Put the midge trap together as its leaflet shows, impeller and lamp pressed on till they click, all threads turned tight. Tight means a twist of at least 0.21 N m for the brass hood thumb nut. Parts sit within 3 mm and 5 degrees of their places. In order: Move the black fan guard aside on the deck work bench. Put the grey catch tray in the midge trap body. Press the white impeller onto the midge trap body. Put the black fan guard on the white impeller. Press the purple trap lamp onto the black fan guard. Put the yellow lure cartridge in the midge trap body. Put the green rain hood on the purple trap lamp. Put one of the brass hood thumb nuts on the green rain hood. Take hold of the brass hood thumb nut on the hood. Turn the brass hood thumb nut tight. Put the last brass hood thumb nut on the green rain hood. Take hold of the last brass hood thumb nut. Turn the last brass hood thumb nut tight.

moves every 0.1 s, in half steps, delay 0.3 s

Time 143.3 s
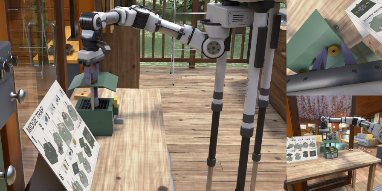C519 R453620620500600501474501403037e495569699

R500500500501380502500
R500500500500380500500
R500500500500382500500
R500500500500382500500
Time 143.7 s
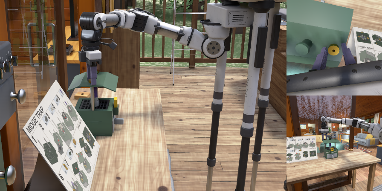C519 R453620620499600500559501420037e494573700

R500500500500382500500
R500500500500382500500
R500500500501380502500
R500500500501380502500
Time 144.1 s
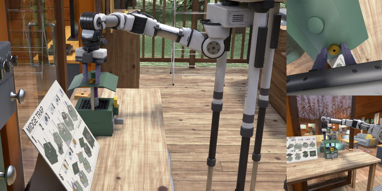C519 R453620620500600499600500496037e493576700

R500502500500382500500
R500500500500382500500
R500500500500380500500
R500500500500380500500
